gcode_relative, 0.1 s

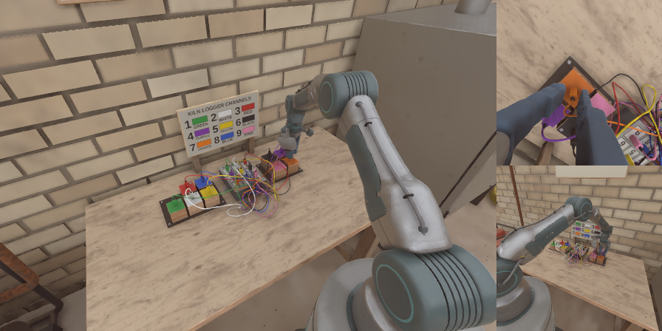R 675 -283 100, -1 3 -100, -41 91 4, 25. Base. Camera 45 324 760, 66 -40 -64, -54 -84 -3

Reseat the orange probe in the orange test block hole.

G91 G1 X-0.2 Y0.1 Z8.2
